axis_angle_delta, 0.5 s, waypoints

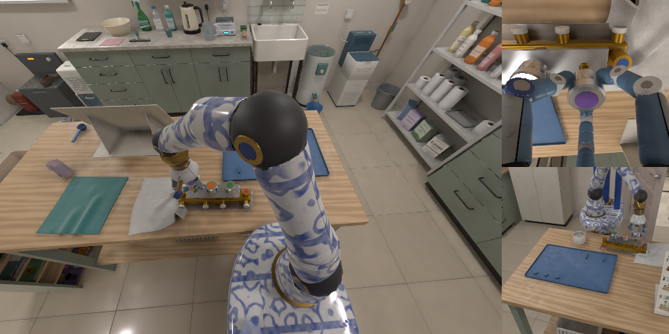R 368 341 1005, 8 3 -100, 54 84 7, 33, tips 0 -23 145, 22 9 145, -21 14 146. Base. Head -4 54. Camera 13 146 1588, 59 -4 -81, -7 -100 0

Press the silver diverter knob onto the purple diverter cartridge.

position: 0.0 0.0 -1.5; gripper: 1.7; thumb: 0.0 2.6 -1.4; index: -3.3 -1.5 -2.1; middle: 3.3 -2.1 -2.3
